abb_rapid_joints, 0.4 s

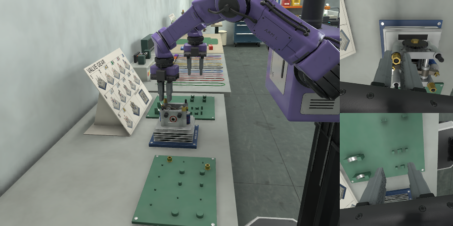R joints 151 65 37 124 -38 -99 -10, 406 -278 174, 0 -1 -100, -100 4 0, 40. L joints 132 -11 39 76 -5 -72 145, 511 -46 137, 1 0 -100, -98 22 -1, 19. Torso joints 699. Base. Camera 379 941 496, 11 -91 -39, -99 -11 -3
T_ROB_R: MoveAbsJ [151.0,64.5,37.1,124.3,-38.5,-99.0,-10.5], vmax, fine, tool0;
T_ROB_R: g_MoveTo 40.0;
T_ROB_L: MoveAbsJ [132.4,-11.0,39.3,75.9,-4.7,-72.5,145.1], vmax, fine, tool0;
T_ROB_L: g_MoveTo 19.2;
Set_torso [699.0];
Set_base [0.0,0.0,0.0];

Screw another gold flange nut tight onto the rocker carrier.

T_ROB_R: MoveAbsJ [151.0,64.5,37.1,124.4,-38.4,-99.0,-10.4], vmax, fine, tool0;
T_ROB_L: MoveAbsJ [132.4,-10.6,39.6,76.2,-5.2,-72.4,144.0], vmax, fine, tool0;
T_ROB_L: g_MoveTo 7.2;
